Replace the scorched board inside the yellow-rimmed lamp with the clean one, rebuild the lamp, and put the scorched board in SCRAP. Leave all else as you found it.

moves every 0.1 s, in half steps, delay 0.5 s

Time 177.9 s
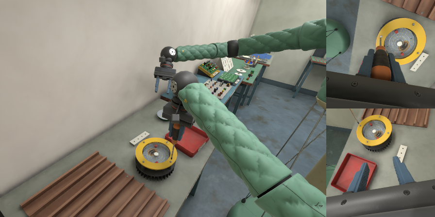C532 R506601451490571430401500514050e625557549 L520610378500600500424500565027e588572271

L503498497500614500500
L502496499500614500500e481464502
L502498499500610500500
L500496497500612500500
L502500496500612500500
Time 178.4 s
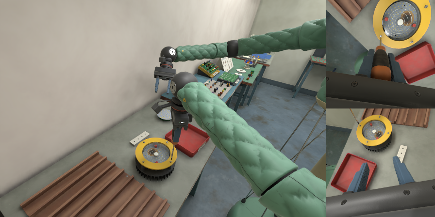C532 R506601451490571430401500514050e624557549 L520610377500600500515500599027e584562267

L500498497502614499500e485470507
L502498499502614499500
L500496497501614502500
L503500497501614502500
L502498499500612500500e486476509
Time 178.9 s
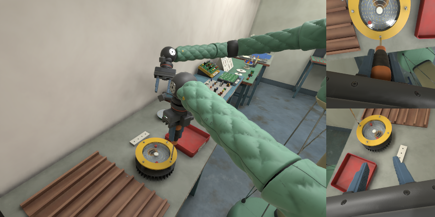C532 R506601451490571430401500514050e625557549 L520610377500600500592500539027e581554266

L503498500500610500500
L502496499500576500500
L503496497500534500500
hold
hold
